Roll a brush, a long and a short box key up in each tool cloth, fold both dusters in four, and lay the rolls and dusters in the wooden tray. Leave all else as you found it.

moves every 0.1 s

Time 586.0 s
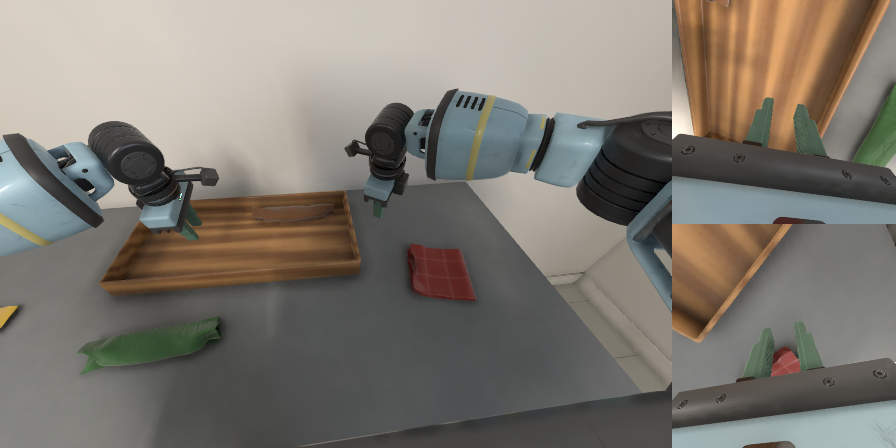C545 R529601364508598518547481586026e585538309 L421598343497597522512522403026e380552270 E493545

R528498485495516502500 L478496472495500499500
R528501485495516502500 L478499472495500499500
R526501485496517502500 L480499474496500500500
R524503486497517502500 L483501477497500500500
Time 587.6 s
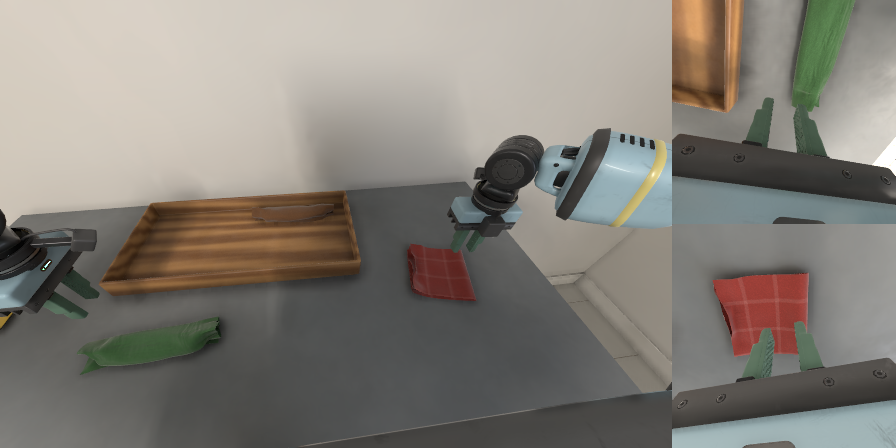C545 R572609340497600501600503503026e625543286 L391602300500600502512502401026e359550231 E493545

R518504490499513502500 L487502483498500500500
R513503493499509502500 L491501487498500500500
R507502497499505501500 L495501493
R502501499
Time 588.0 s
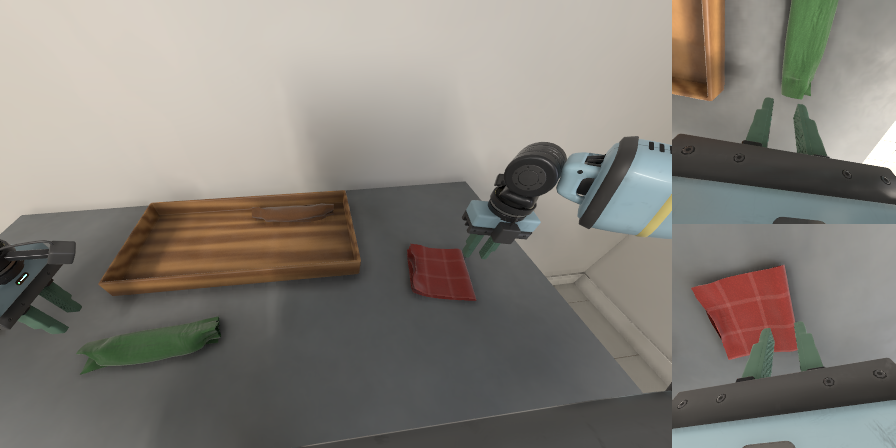C545 R577610338495600500599505491026e630542281 L388602296500600500512500401026e358549225 E493545

hold
hold
R499504500500500500512
R499508500
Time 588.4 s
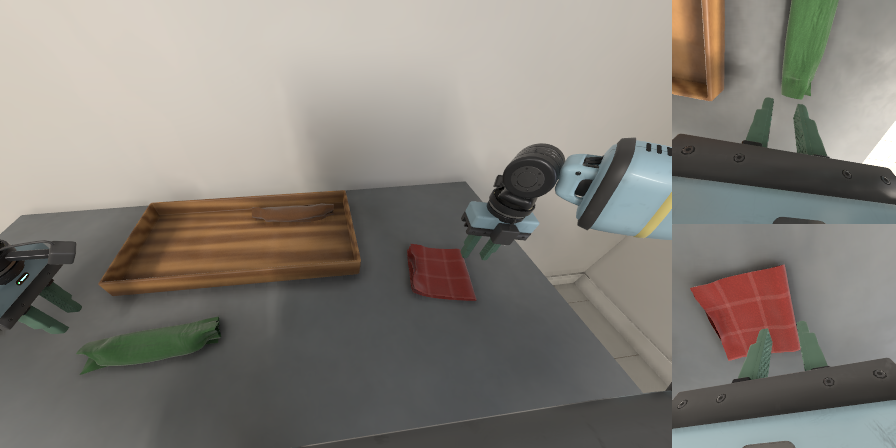C545 R577612338495600500599505491037e630543281 L388602296500600500512500401026e358549225 E493545

R499513500500500501500
R498516499501500502500
R497518499501500502500
R498517499
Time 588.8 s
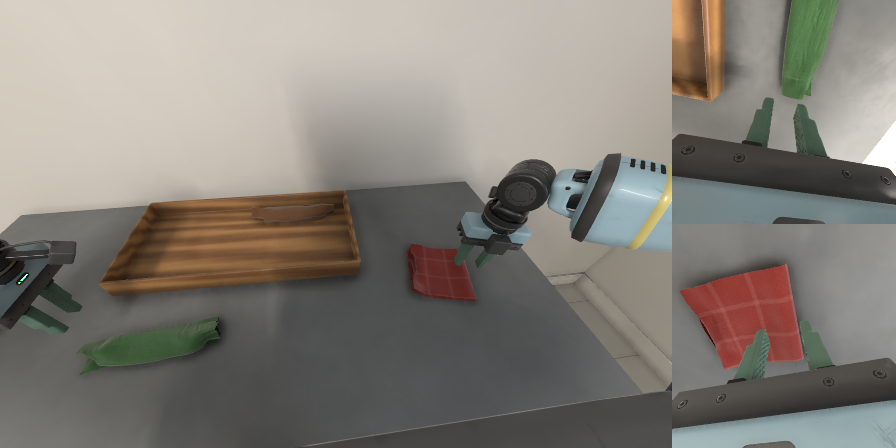C545 R576619338493600501599507491038e630545281 L388602296500600500512500401026e358549225 E493545

R499517499500500501500
R499517500
R499514500
R500509500
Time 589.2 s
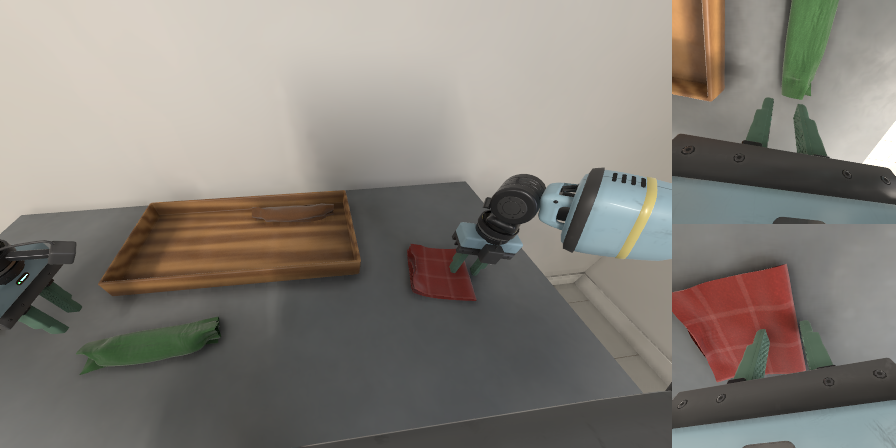C545 R575625337492600501599508491038e629548282 L388602296500600500512500401026e358549225 E493545

R500505500
hold
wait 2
R500500500
R500502500
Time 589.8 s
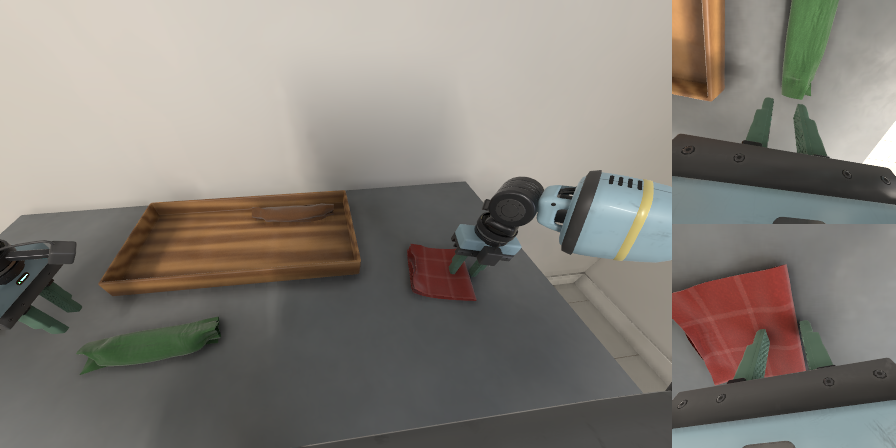C545 R575626337492600501599508491038e629549282 L388602296500600500512500401026e358549225 E493545

R500504500
R500504500
R500503500
R500503500
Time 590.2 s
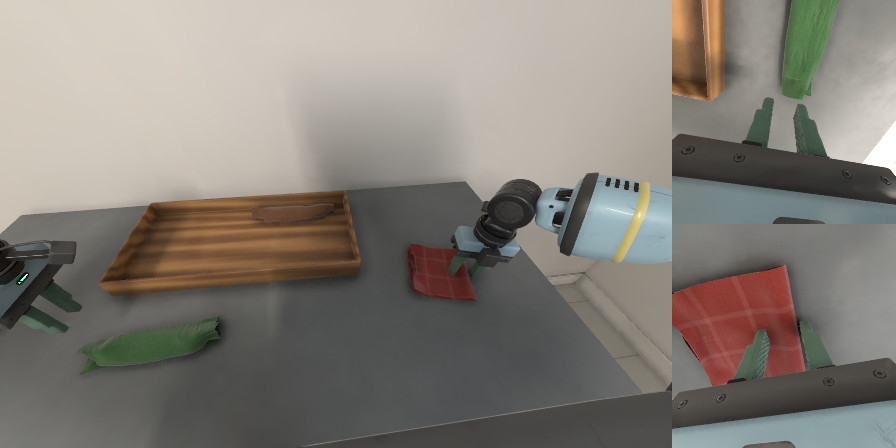C545 R575627337493600501599508491038e629549282 L388602296500600500512500401026e358549225 E493545

R500504500
hold
hold
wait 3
R500504500500501501496
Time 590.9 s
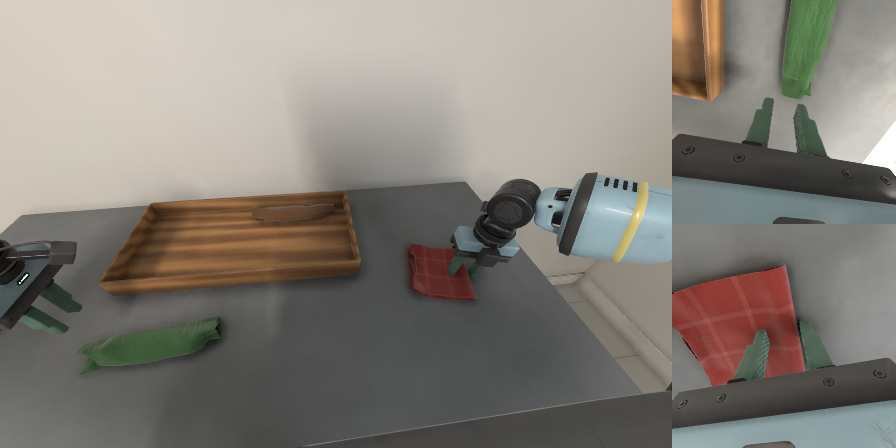C545 R576627338493600501599507491038e629549282 L388602296500600500512500401026e358549226 E493545

hold
R499503500500500501496
hold
R498503500500500501496
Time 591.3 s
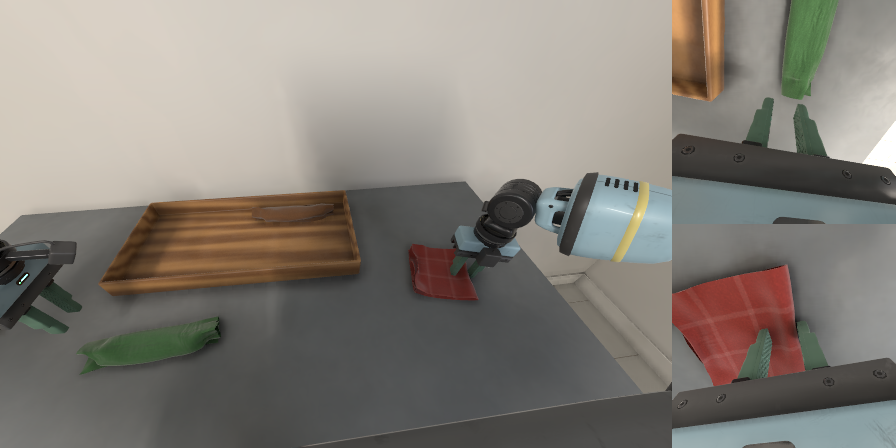C545 R576627338493600501599507490028e629549282 L388602296500600500512500401026e358549226 E493545

hold
R499503500500500500496
hold
R499504499500500500496
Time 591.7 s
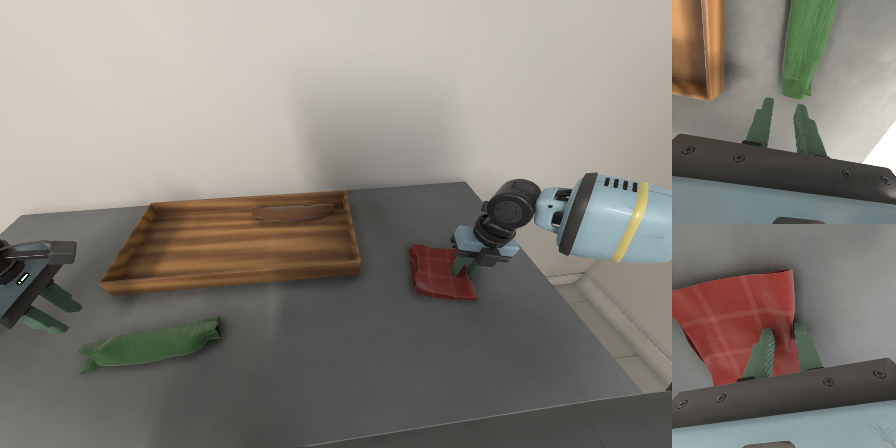C545 R575627338493600501599507490021e629549282 L388602296500600500512500401026e358549226 E493545

hold
R500504499500500500496
hold
R501504499499500500496
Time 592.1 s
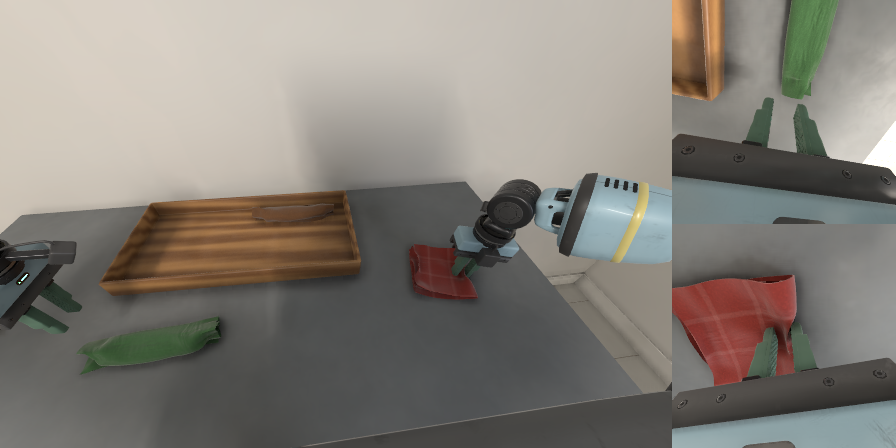C545 R575627338492600502599508490014e629549282 L388602296500600500512500401026e358549226 E493545

hold
R502504499500500500496
hold
R502504499499500499497
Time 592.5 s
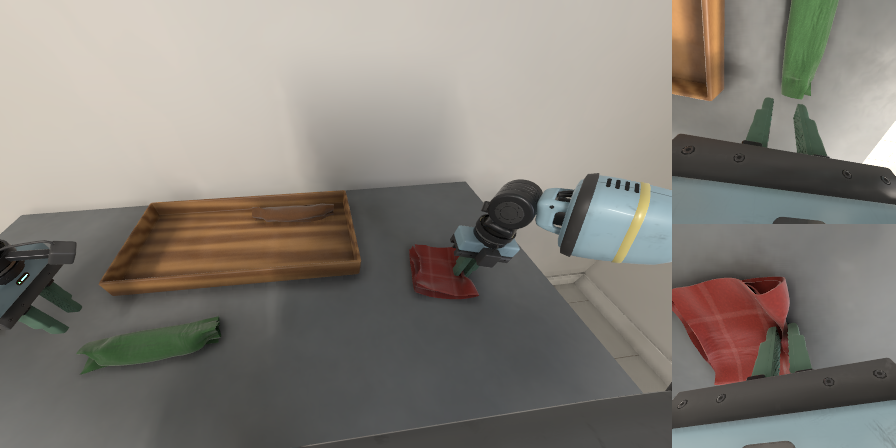C545 R575627338492600502599509490009e629549282 L388602296500600500512500401026e358549226 E493545

hold
R501505500500500499497
hold
R501504500
hold
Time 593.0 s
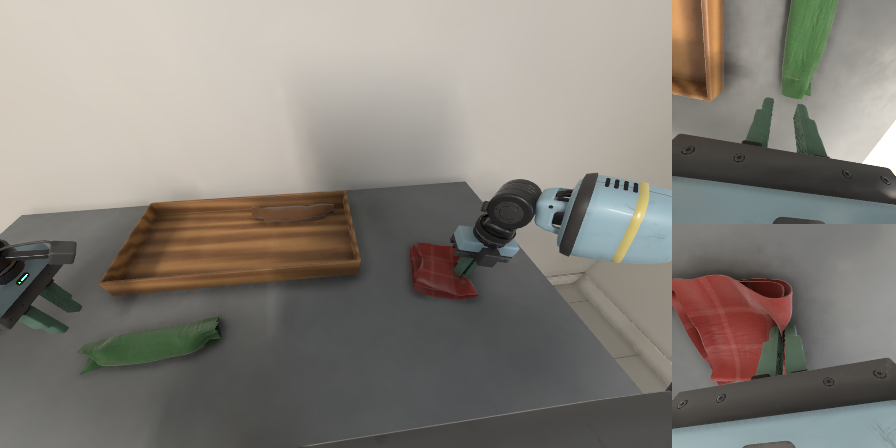C545 R575627338492600501599508490005e629549282 L388602296500600500512500401026e358549226 E493545

R501504500499500500497
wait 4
R500504500500500500505
hold
hold
L500500501
hold
hold
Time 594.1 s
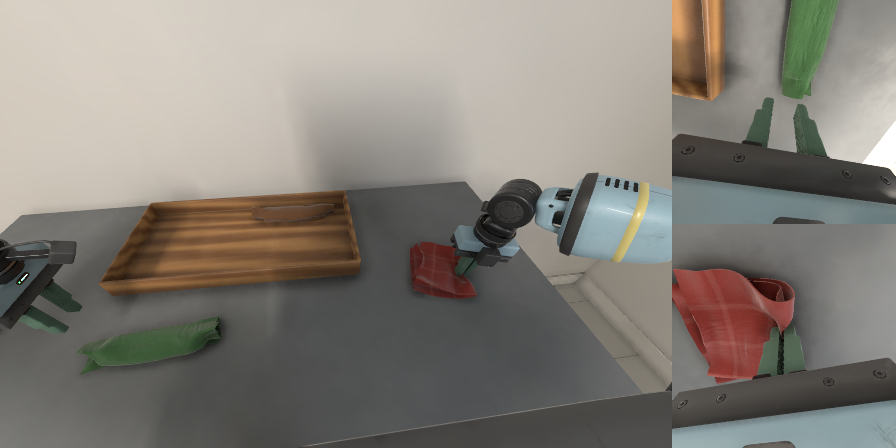C545 R575627338492600501599508491003e629549282 L388602296500600500512500401026e358549226 E493545

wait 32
R501504500500500499539
R501503500
hold
hold
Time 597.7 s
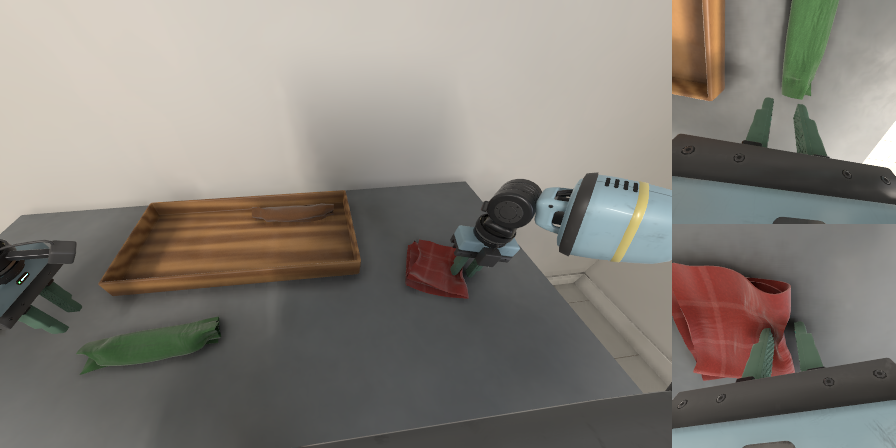C545 R575627338492600501599508491033e629549282 L388602296500600500512500401026e358549226 E493545

R501503499
hold
hold
R502504499
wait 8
R501497499
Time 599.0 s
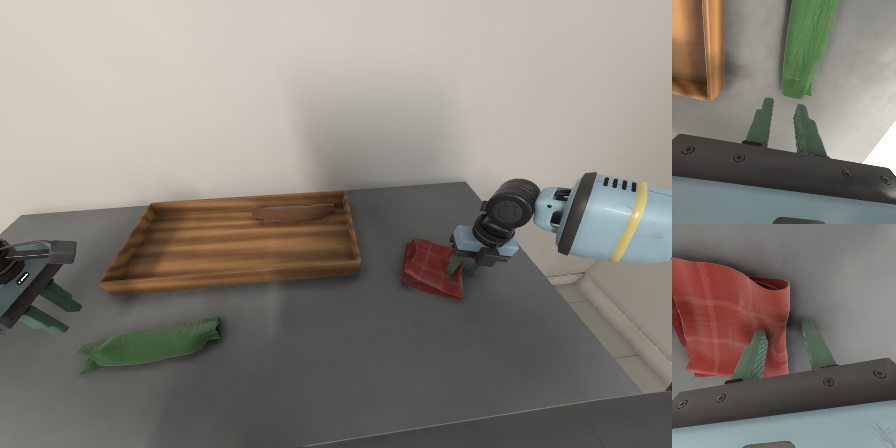C545 R575627338493600501599508491042e629549282 L388602296500600500512500401026e358549226 E493545

R502494498499502500500
R501488498500503501500
R499485497500505501500
R497488496500510500500
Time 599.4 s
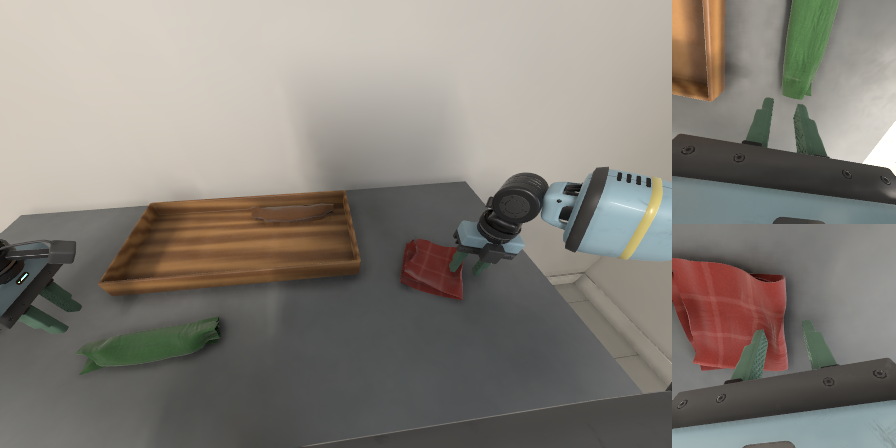C545 R575623337492600501599508486042e630548281 L388602296500600500512500401026e358549226 E493545

R497494495499515500500
R497499493499517500500
R496500492500517500500
R496500492500517500500
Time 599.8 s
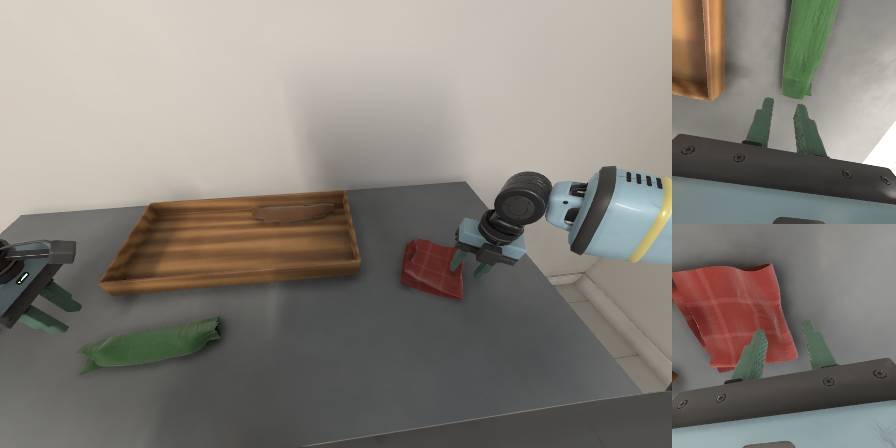C545 R574621334493600503592508463042e631548279 L388602296500600500512500401026e358549225 E493545

R496500492500517500500
R496500492500516500500
R496500493500516500500e501497499
R496500493499517500500
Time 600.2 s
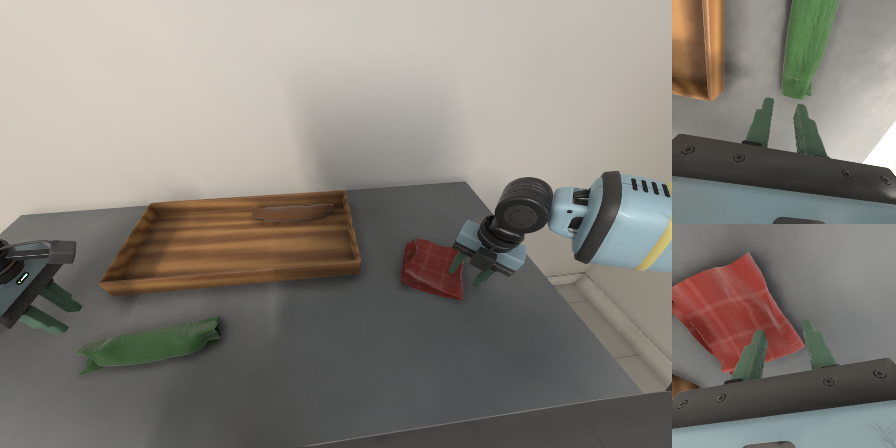C545 R572621330494600505580508440042e632547278 L388602296500600500512500401026e358549225 E493545

R496500492499517500500
R497499492500517500500
R497500492500517500500
R497500492500517500500
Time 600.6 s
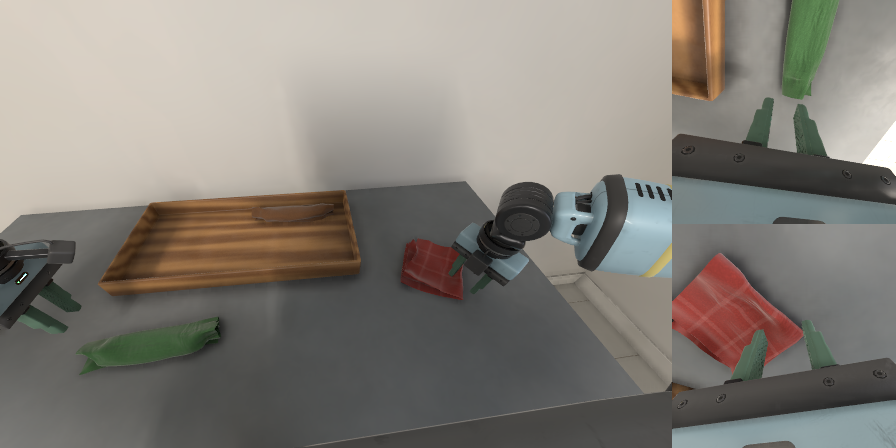C545 R570621327495600506562508422042e632547277 L388602296500600500512500401026e358549225 E493545

R496500492500516500500
R497500494499513500500
R498500495499509500500
R499500497500505500500
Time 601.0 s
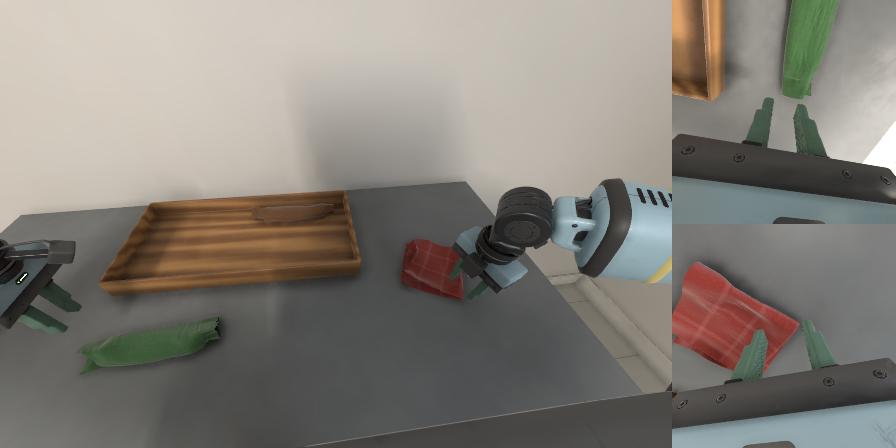C545 R569620324496600506545507411042e633548277 L388602296500600500512500401026e358549225 E493545

hold
hold
hold
R499503501
R499506501
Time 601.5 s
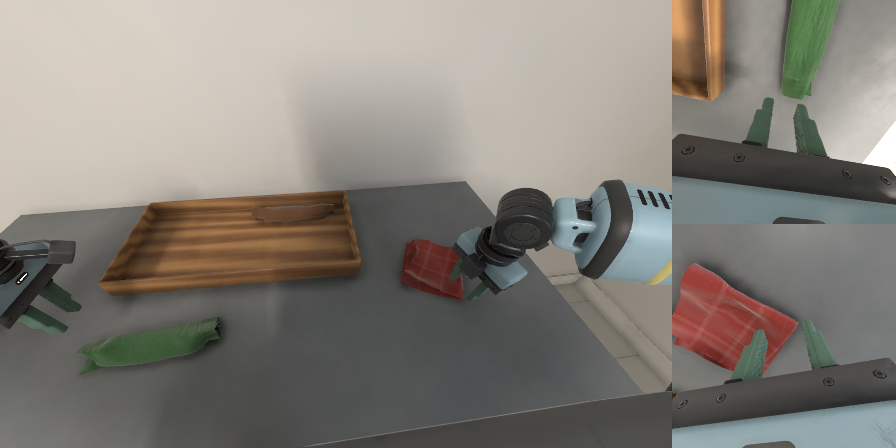C545 R569621324496600507543508410042e633548277 L388602296500600500512500401026e358549225 E493545

R499510500
R499511500501500500500
R499510500
R500507500
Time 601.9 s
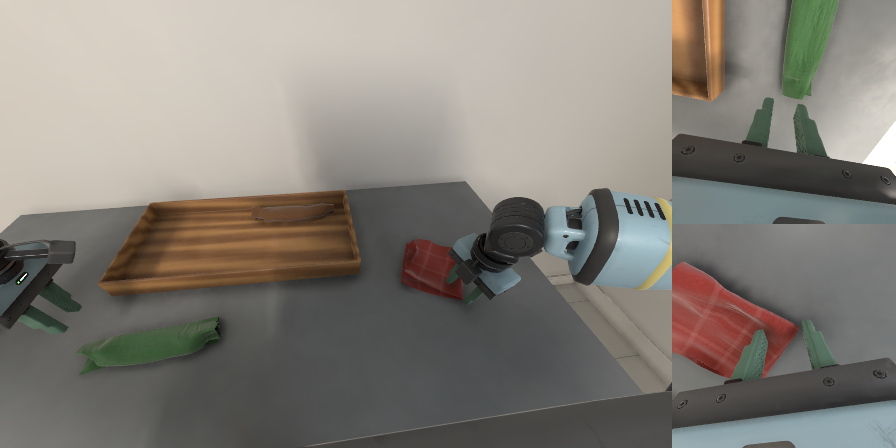C545 R569625324496600507544508410042e632550278 L388602296500600500512500401026e358549225 E493545

R500504500e499498501
hold
hold
hold
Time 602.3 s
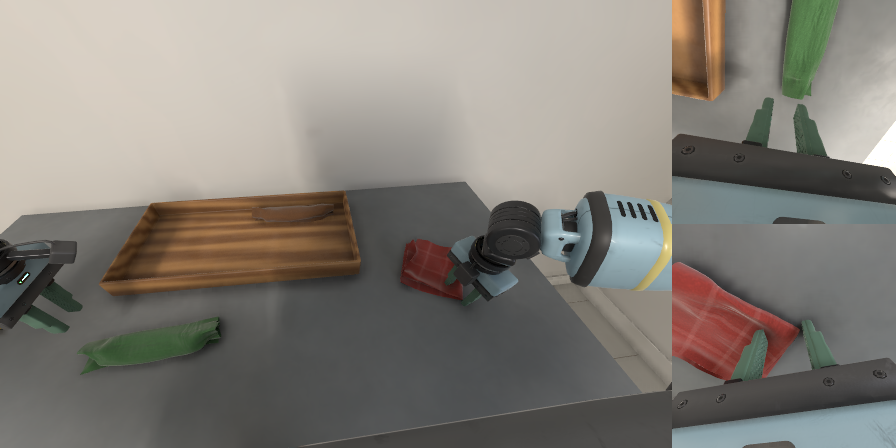C545 R569627324496600507544508410042e632550278 L388602296500600500512500401026e358549226 E493545

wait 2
R500501500
R500502501
R500503501
R500504500
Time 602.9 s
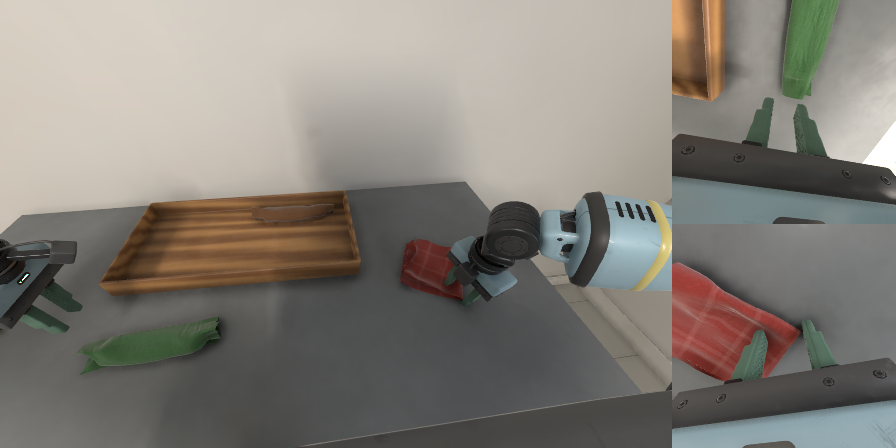C545 R569627325496600508544508410042e631550279 L388602296500600500512500401026e358549226 E493545

R500504500
hold
hold
hold
hold
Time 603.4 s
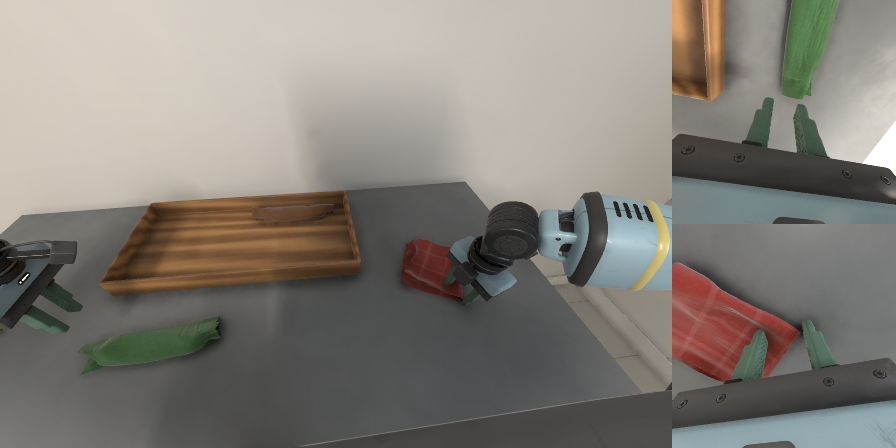C545 R569627325497600507544508410042e631550279 L388602296500600500512500401026e358549226 E493545

R499503501501500501496
R499503502
R498503503
R497503506501500501496
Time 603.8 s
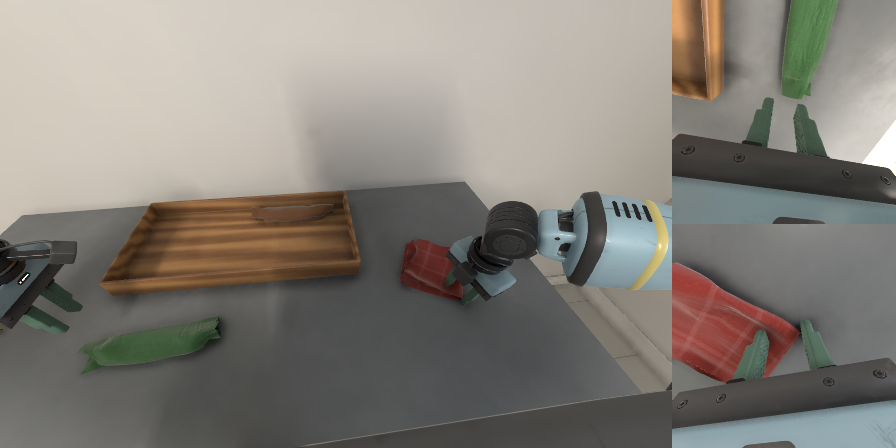C545 R568627325497600507543508410036e631550279 L388602296500600500512500401026e358549226 E493545

R496503507
R497502506501499501496
R497502506
R498502506501500500496
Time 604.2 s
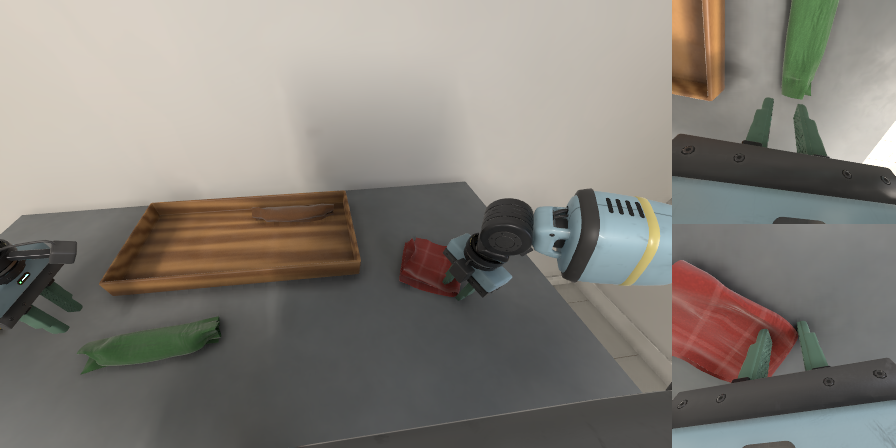C545 R567627327496600508544508411028e630550280 L388602296500600500512500401026e358549226 E493545

R497503505
R498502504500500501496
R498503504500500501500
R499503502500500500496
